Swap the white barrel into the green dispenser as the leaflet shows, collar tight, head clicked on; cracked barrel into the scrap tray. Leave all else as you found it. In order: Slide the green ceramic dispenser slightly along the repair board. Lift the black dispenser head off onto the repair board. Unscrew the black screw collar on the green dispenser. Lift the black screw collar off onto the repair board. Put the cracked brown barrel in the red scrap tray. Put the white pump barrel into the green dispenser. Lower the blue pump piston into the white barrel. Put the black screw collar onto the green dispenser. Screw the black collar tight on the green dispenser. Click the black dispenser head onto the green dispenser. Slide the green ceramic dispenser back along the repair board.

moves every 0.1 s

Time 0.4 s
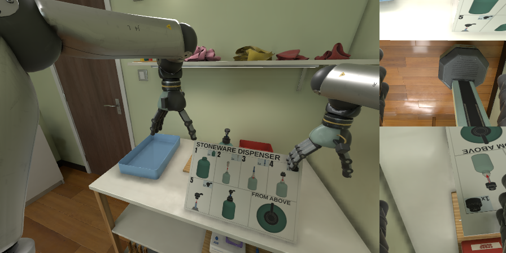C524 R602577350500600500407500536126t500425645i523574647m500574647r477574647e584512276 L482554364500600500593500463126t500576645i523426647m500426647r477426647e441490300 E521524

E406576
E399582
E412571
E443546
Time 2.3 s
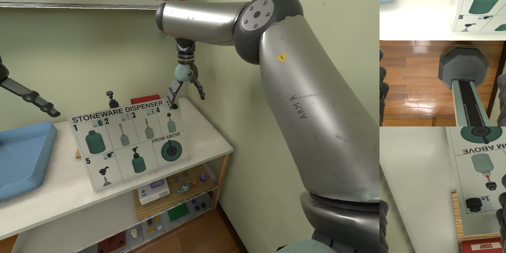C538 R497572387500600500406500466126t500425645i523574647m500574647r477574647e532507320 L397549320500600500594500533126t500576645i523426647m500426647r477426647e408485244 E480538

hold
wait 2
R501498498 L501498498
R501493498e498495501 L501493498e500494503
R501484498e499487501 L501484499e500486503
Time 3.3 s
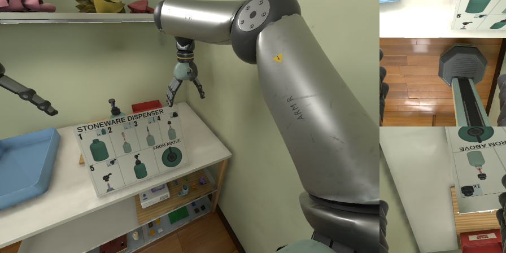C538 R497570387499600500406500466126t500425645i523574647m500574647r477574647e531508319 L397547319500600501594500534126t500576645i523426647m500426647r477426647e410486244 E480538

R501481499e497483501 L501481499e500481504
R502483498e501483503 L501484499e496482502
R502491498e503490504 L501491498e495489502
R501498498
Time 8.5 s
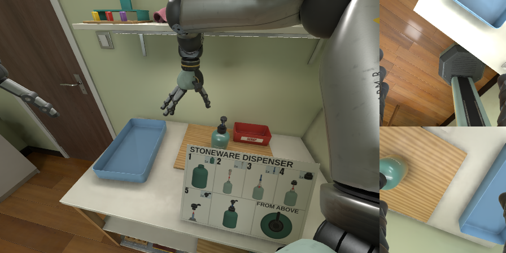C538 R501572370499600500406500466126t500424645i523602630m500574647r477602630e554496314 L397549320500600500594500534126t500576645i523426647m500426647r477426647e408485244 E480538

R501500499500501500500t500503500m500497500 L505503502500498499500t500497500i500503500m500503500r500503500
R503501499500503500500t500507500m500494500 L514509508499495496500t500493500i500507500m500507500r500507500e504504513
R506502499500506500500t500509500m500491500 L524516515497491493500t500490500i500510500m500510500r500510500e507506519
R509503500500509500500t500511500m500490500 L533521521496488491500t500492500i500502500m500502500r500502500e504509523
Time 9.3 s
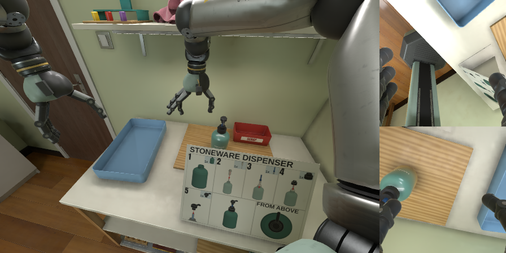C538 R506574370500600500401499487096t500441646i523602629m500554647r477602629e559497314 L419564334522597494579485559111t500565646i523436647m500436647r477436647e407495259 E480538

R510504499500511500500t500506500m500489500 L537525522497486489500t500493501i500503501m500503501r500503501
R510504499500511500500t500507500m500489500 L538525523497486488500t500480502i500509502m500509502r500509502
R510504499500511500500t500508500m500489500 L537525523497486488500t500500499i500500499m500500499r500500499
R510504499500512500500t500509500m500488500 L537526523496485488500t500498500i500501500m500501500r500501500
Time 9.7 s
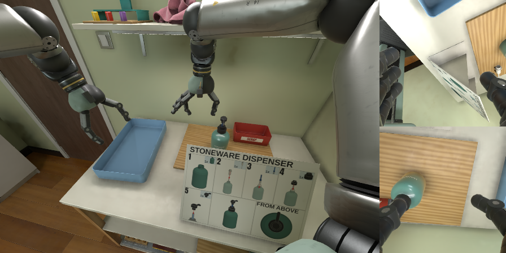C538 R511577371499600500400499507073t500449645i523602629m500539646r477602629e563498315 L438577346542591496559477577097t500556647i523442648m500442648r477442648e400509270 E480538

R509504499500512500500t500509499m500489500 L537525523496486489500t500509498i500496499m500496499r500496499
R510503499500511500500t500509500m500495500 L537525523497486489500
R510503499500511500500t500509500m500495500 L537525522497486489500i500498499m500498499r500498499
R510504499500512500500t500509500 L538526522497486489500
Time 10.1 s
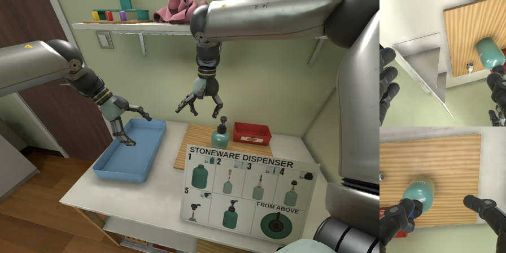C538 R515579371499600500403499524056t500458645i523602629m500531646r477602629e568500316 L455588357556583500537474589106t500563645i523439647m500439647r477439647e398525278 E480538

R509504499501512499500t500510500 L538526523497486489500
R509504499501511499500t500502500m500496500 L538526523496486489500
R510504499500511500500t500510498i500498502m500483495r500498502 L537526522496486489500
R510503499500511500500t500502500i500501500m500501500r500501500 L537525522497486489500
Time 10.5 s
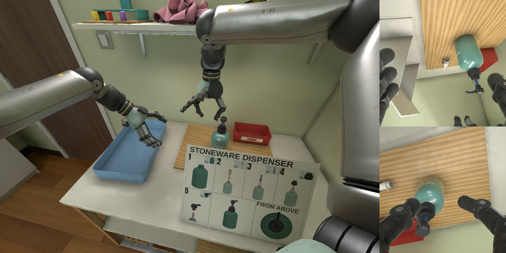C538 R520581371500600500409500541038t500466645i523602629m500521645r477602629e571502317 L471599367568573508514477596107t500563645i523438646m500438646r477438646e400541285 E480538

R509503499500512500500t500505500m500504501e504501500 L539526520497485489500
R509504499500512500500e502498497 L540526517497485489500
R509503499500512500500e502498498 L540525514497486489500
R509503499500511500500e503502500 L540524511497486489500
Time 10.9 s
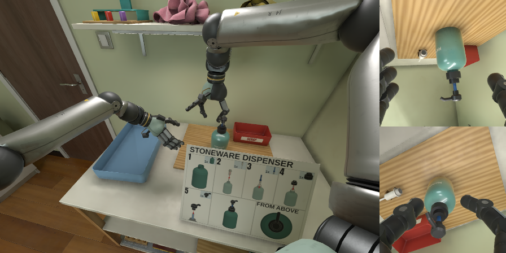C538 R524583371500600500418500557042t500469645i523603629m500529647r477603629e574502316 L489610375576561520489483598107t500563645i523438646m500438646r477438646e403559289 E480538

R510504499500511500500e505504502 L541523509497485489500
R510504499500512500500 L542524505497485489500
R509503499500511500500 L542523503497486489500
R508503499500510500500 L542523501497486489500
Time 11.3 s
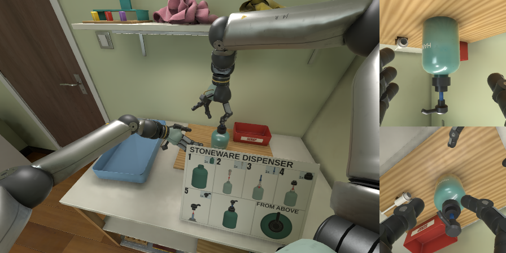C538 R528585372499600500428500570042t500469645i523603629m500529647r477603629e578503316 L507620379580550533466493594107t500563645i523438646m500438646r477438646e408576290 E480538

R506503499500509500500 L538520500498487490500
R505502498500507499500 L532517500498489492500
R503501498500505499500 L522511499499493495500
L510504499500497497500
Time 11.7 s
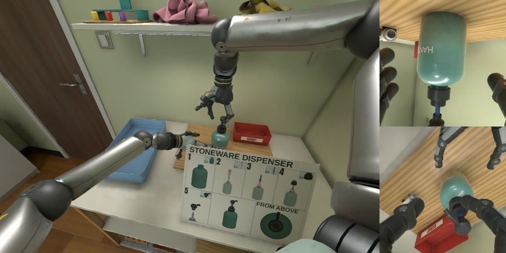C538 R530586372500600499435500576042t500469645i523603629m500529647r477603629e579505316 L519626380580543543453500588107t500563645i523438646m500438646r477438646e414589288 E480538

hold
hold
hold
hold
L500499498
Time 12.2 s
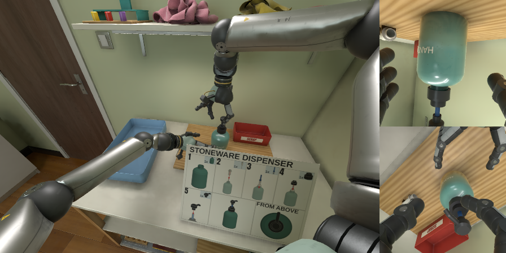C538 R530586372500600500435500576042t500469645i523603629m500529647r477603629e579505317 L519626380580542543453500588107t500563645i523438646m500438646r477438646e415590288 E480538

R500498498 L500498497
R500498497
hold
R499499498
hold
L500500499
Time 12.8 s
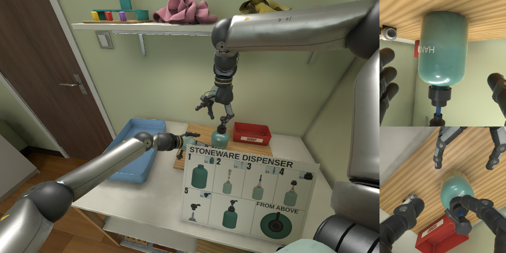C538 R530586371500600500435500576042t500469645i523603629m500529647r477603629e580505316 L519626379580542543453500588107t500563645i523438646m500438646r477438646e415590288 E480538

L507503503
L517507507
L526510512
L530511515
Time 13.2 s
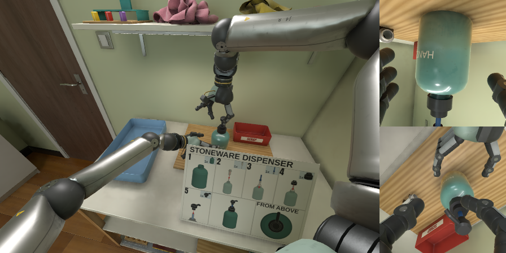C538 R530586371500600500435500576042t500469645i523603629m500529647r477603629e580505316 L526629383580542543453500588107t500563645i523438646m500438646r477438646e423590291 E480538

L530510515
L526508513
L523505511
L518504509
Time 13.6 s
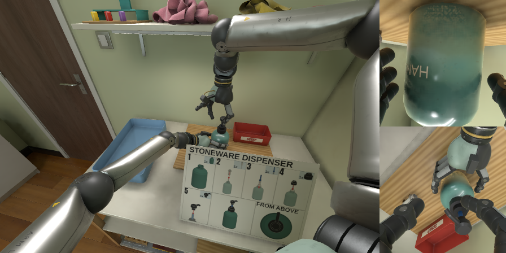C538 R530586371500600500435500576042t500469645i523603629m500529647r477603629e579505316 L538634389580542542453501588107t500563645i523438646m500438646r477438646e441588294 E480538

L510502505
hold
L499498499
hold
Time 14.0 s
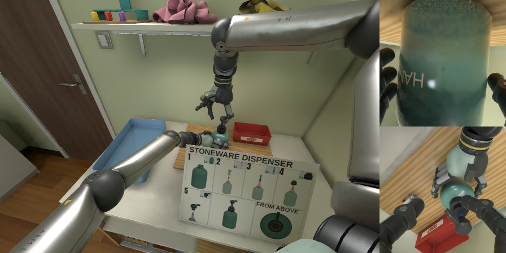C538 R530586371500600500435500576042t500469645i523603629m500529647r477603629e579505316 L540635391580542543453500588107t500563645i523438646m500438646r477438646e446587294 E480538

Lt500497500i500502500m500502500r500502500
L501499498t500493500i500505500m500505500r500505500
L502499499t500490500i500509500m500509500r500509500
Lt500490500i500511500m500511500r500511500
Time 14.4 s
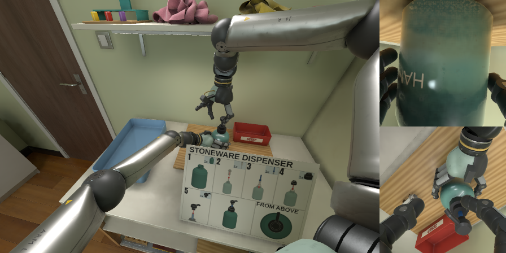C538 R530586371500600500435500576042t500469645i523603629m500529647r477603629e579505316 L541635391580542543453500588097t500558645i523443646m500443646r477443646e447587294 E480538

Lt500492500i500511500m500511500r500511500
L499499498t500504500i500501500m500511500r500511500
Lt500497501i500504501m500504501r500503501
Lt500485501i500508501m500506501r500506501
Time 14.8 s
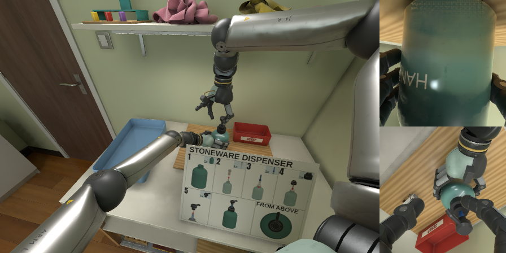C538 R530586371500600500435500576042t500469645i523603629m500529647r477603629e579505316 L542635391580542543453500588090t500558645i523448646m500450646r477451646e448587294 E480538

L498499499t500473500i500513501m500509501r500509501
L496496494500501500500t500475500m500511500r500510500
L493493487500502500500t500474498i500517499m500516499r500515499
L488492480500505500500t500474498
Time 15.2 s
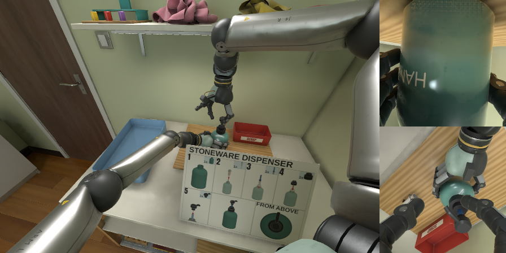C538 R530586371500600499435501576042t500469645i523603629m500529647r477603629e579505316 L540634389580543542454500589087t500555646i523449647m500450647r477450647e443588294 E480538

R499498497501500500500 L485492475501506500500
R499498497 L484492473501507500500m500514500
L485495473500507499500
L486497475500506499500
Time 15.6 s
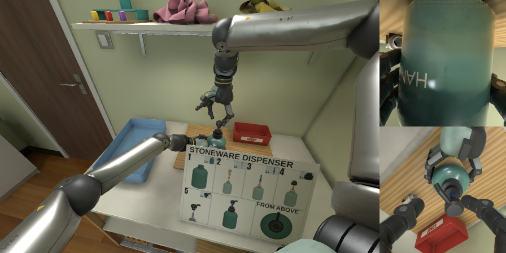C538 R530586371500600500435500576042t500469645i523603629m500529647r477603629e580505316 L534633379584543534462500593087t500555645i523450647m500450647r477451647e429590292 E480538

L487499476500506500500
L490500482500505500500
L494502490
L498501495
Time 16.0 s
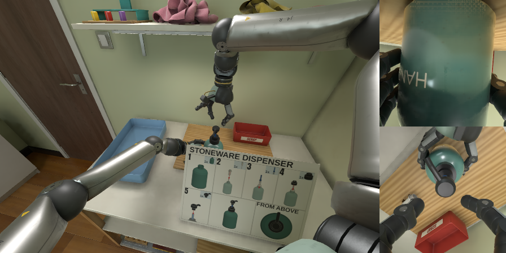C538 R530586371500600500435500576042t500469645i523603629m500529647r477603629e580505316 L530634372586543529468500595087t500555645i523450647m500450647r477451647e422592290 E480538

hold
L499499498500501500500
hold
hold
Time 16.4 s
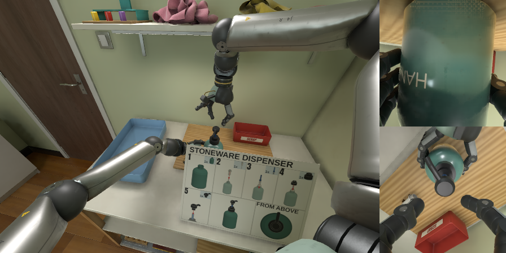C538 R530586371500600500435500576042t500469645i523603629m500529647r477603629e580505316 L530635371586542528469500595087t500555645i523450647m500450647r477451647e422592290 E480538

R500512500500501500500
R500525501500502500500
R500528500 L499500499
R500522499
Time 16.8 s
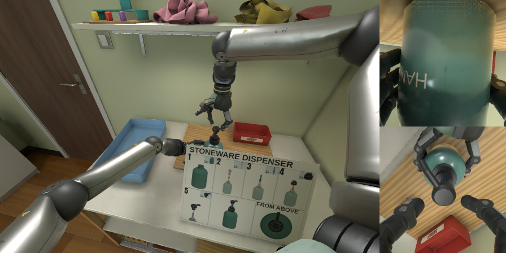C538 R530593372500600500437500577042t500469645i523603629m500529647r477603629e581509319 L530635371586543528469500595087t500555645i523450647m500450647r477451646e422592290 E480538

R500512498e499505504
Re498500501
hold
hold
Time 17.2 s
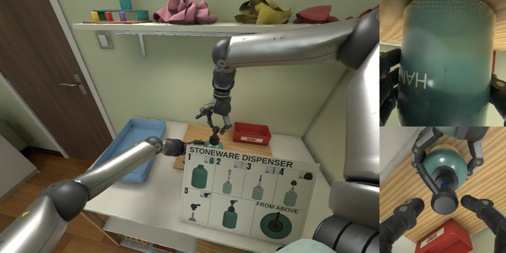C538 R530598372500600500437500577042t500469645i523603629m500529647r477603629e582510320 L529635372586542528469500595087t500555645i523450647m500450647r477451646e422592290 E480538

R499500499t500502500m500498500
R499501499t500505500m500495500
R499501499t500508500m500491500
Rt500511500m500489500
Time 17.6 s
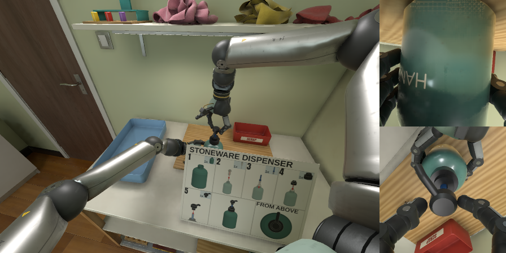C538 R530598372500600500437500577034t500473645i523603629m500525647r477603629e582510320 L529635372586542528469500595087t500555645i523450647m500450647r477451646e422592290 E480538

Rt500512500m500489500
Rt500505498i500498502m500491497r500498502
Rt500512495i500495504m500477490r500495504
R500498499t500520490i500494505m500465481r500494505
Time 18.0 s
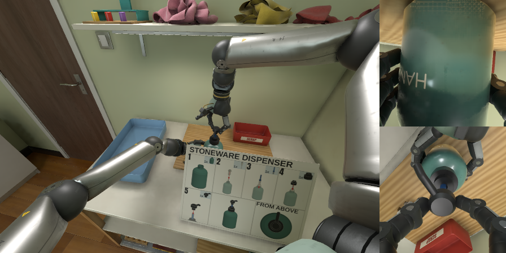C538 R530598372500600500437500577026t500477645i523600631m500520647r477600631e582510320 L529635372586542528469500595087t500555645i523450647m500450647r477451646e422592290 E480538

R500493499i500494505r500494505
R499486498t500524490i500494505m500466483r500494505
R499483498i500494505r500494505
R500483498t500523491i500493505r500493505
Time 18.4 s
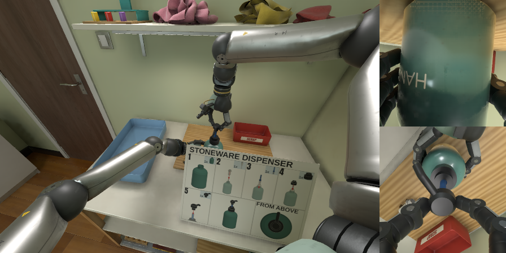C538 R530594372500600500437500577025t500478644i523594637m500520647r477594637e581509319 L530635372586542528469500595087t500555645i523450647m500450647r477451646e422592290 E480538

R501479499t500520492i500494504m500468485r500494504
R504475497501499500500t500522491m500465482
R522487493502493499500t500520493i500496502m500468485r500496502e514494488
R541500491504488498500t500514496i500495503m500477491r500495503e531500484
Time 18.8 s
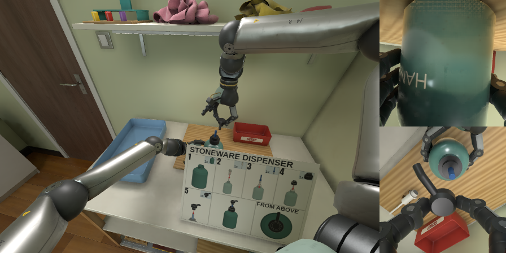C538 R537587371501600503431499573025t500478644i523587641m500521647r477587641e585505315 L530635372586542528469500595087t500555645i523450646m500450647r477451646e423592290 E480538

R551506490504485498500t500511497i500495503m500481493r500495503e540506482
R552509490504484498500t500510497i500495503m500483494r500495503e541511481
R551512492504484498500t500512496i500497501m500481493r500497501
R549516496504485497500t500514495i500499500m500478491r500499500
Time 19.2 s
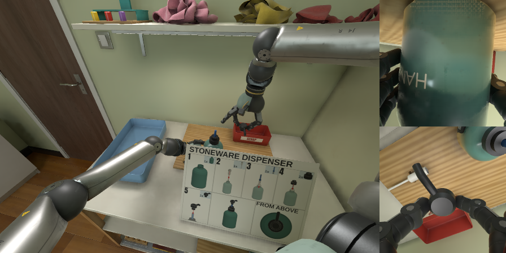C538 R557591368501600509418496557026t500477645i523582644m500521647r477582644e603510306 L529634372586543528469500595087t500555645i523450646m500450647r477451646e422592290 E480538

R547521502502486498500t500517494i500499500m500474489r500499500
R543526507500487498500t500519493i500497501m500471487r500497501
R539531512499488498500t500521492m500468485
R535534516499489499500t500523490i500497501m500465482r500497501
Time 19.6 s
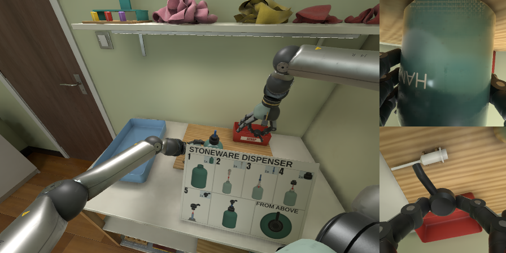C538 R578605372501600510407498537025t500478645i523579644m500520647r477579644e615523304 L529635372586543528469500595087t500555645i523450646m500450647r477451646e422592290 E480538

R532536519498490499500
R529537520498491499500
R526540520497492499500e496524516
R524542518497493500500e495529518
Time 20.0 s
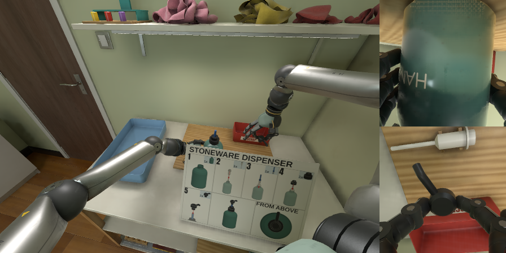C538 R591622381501600505403500525025t500478644i523578645m500520647r477578645e615533309 L529635372586543528469500595087t500555645i523450646m500450647r477451646e422592290 E480538

R519547513497494500500e493530518
R512547509497496500500e491529517
R505541505498499501500e491525515
R502531502499500501500e493518510
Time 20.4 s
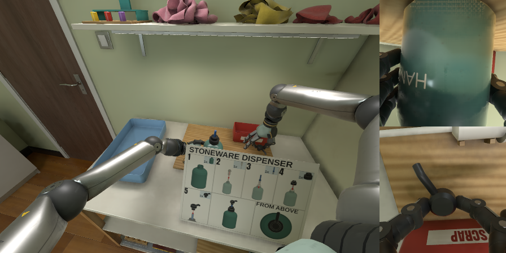C538 R596640385500600500402500521025t500478644i523578645m500520647r477578645e612546316 L529635372586543528469500595087t500555645i523450646m500450647r477451646e422592290 E480538

R500516500e495510506
R499504499500500500500t500520492i500499500m500468485r500499500e497506504
R499498499t500514496i500498501m500477491r500498501e498501502
Rt500510497m500483494e498500502
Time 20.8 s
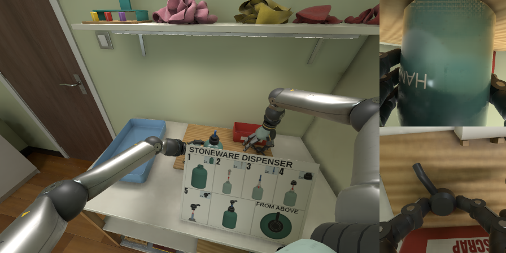C538 R596645385500600500402500521025t500478645i523577645m500520647r477577645e612548317 L529634372586542528469500595087t500555645i523450646m500450647r477451646e422591290 E480538

hold
Ri500501500r500501500
hold
R499501499499500499500
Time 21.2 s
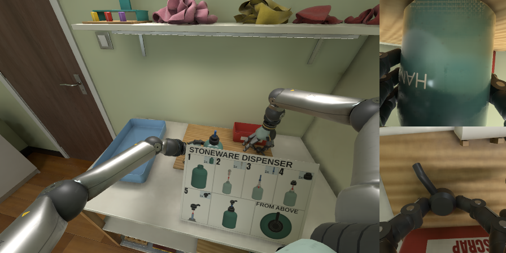C538 R596645385500600500402500521026t500477645i523577645m500521647r477577645e612548317 L529635372586542528469500595087t500555645i523450646m500450647r477451646e422592290 E480538

R499503499
R499504499499500499500
R499504499
R499504499
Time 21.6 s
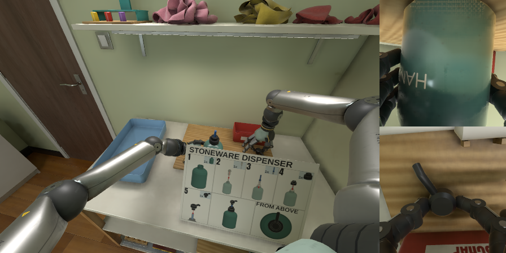C538 R596647385501600498402502521026t500477645i523578645m500521647r477578645e610549319 L529635372586542528469500595087t500555645i523450646m500450647r477451646e422592290 E480538

R499504499
R500498499t500513496m500479492 L499497499
hold
Rm500480492
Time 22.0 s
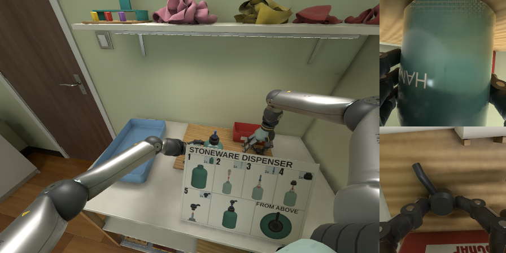C538 R596647385501600498402501521026t500477645i523578645m500520646r477578645e610549318 L529635371586543528469500595087t500555645i523450646m500450647r477451646e422591290 E480538

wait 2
R499499498
Rt500510497m500484495
Rt500498502i500499500m500500501r500499500 L499498498
Rt500472506i500498501m500520505r500498501
Rt500456503i500497501m500547502r500497501
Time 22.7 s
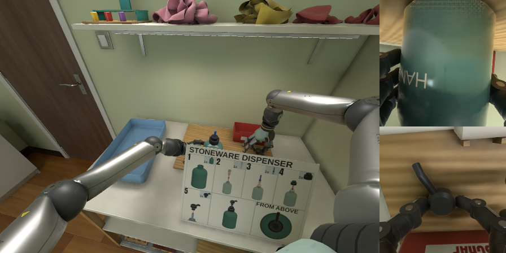C538 R596647385501600498402501521029t500475646i523577646m500521647r477577646e610549318 L529635371586543528469500595087t500555645i523450646m500450647r477451646e422592290 E480538

Rt500456499m500549499
Rt500469495m500529497
Rt500483495m500516495
Rt500490496
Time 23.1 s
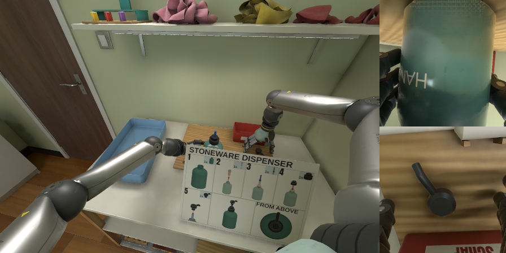C538 R596647385501600498402501521121t500430647i523574646m500569649r477574646e610549318 L529635371586543528469500595087t500555645i523450646m500450647r477451646e422592290 E480538

Rt500493497m500505498
R498490497501502500500t500500499i500496500m500498499r500496500
R496476495503506500500t500505500i500493500m500493500r500493500
R493462493505511500500t500509500i500490500m500491500r500490500
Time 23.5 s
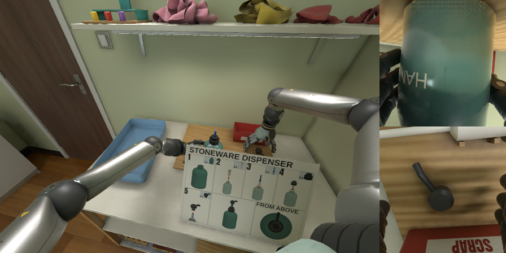C538 R595643384501600500403501525124t500428645i523570647m500570647r477570647e612548316 L529635371586543528469500595087t500555645i523450646m500450647r477451646e422592289 E480538

R490452490505514500500t500511500i500490500m500490500r500490500
R484448488505516500500t500509500i500490500m500490500r500490500
R477449486505517500500t500508500i500489500m500489500r500489500e504478490
R471455483503517500500t500506500i500489500m500489500r500489500e497468494
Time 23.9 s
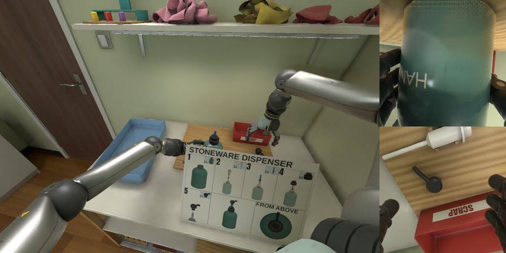C538 R590625381501600508410498544103t500438646i523559647m500559647r477559647e618542309 L529635371586543528469500595087t500555645i523450646m500450647r477451646e422592290 E480538

R467459481502517501500t500506499i500489500m500489500r500489500e492466497
R464463480501517501500t500506499i500489500m500489500r500489500e489467498
R462465479500516501500t500507499i500488500m500489500r500488500e486468500
R458466480500517502500t500508500i500488500m500489500r500488500e482469503
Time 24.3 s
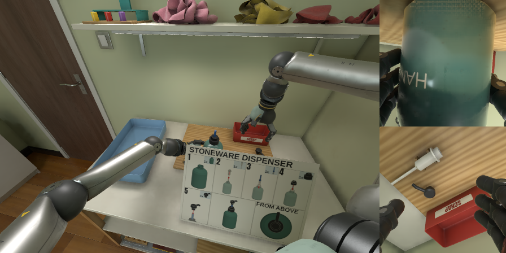C538 R573606372503599510426495567081t500446645i523544647m500544647r477544647e615528307 L529635371586543528469500595087t500555645i523450646m500450647r477451646e422592290 E480538

R455470483500517502500t500510500i500495500m500495500r500495500e477471506
R452476489499517502500t500510500i500496500m500495500r500496500e470474512
R448483496497518502500t500511500i500498500r500498500e461474517
R446491502496518502500t500501500i500499500m500499500r500499500e453476520
